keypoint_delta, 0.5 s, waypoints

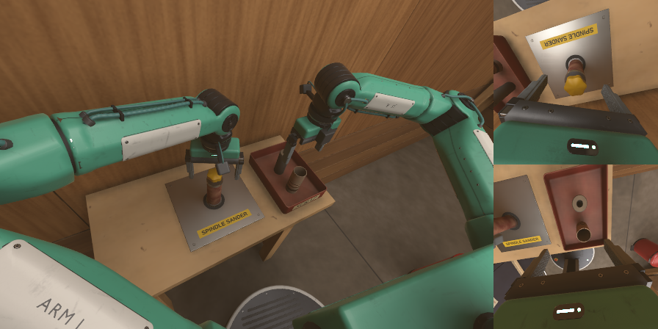R 217 441 416, 0 100 1, 88 0 48, 110. L -22 492 356, 0 100 0, -100 0 -6, 110. Base. Camera 638, 10 77 63, 99 -13 0

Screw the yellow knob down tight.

R500500500 L479437461499501476501500522 B500500500
